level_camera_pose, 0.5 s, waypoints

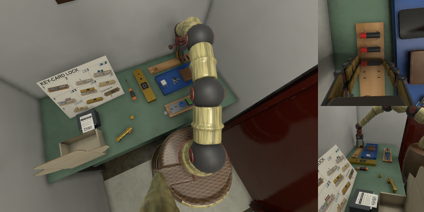R 173 903 812, 13 99 5, 40 0 -92, 63. Base. Camera 938, -1 92 39, 100 1 0
R543726453513599505540500408063 B500500500

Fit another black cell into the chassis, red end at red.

R543726453512599506541500409045
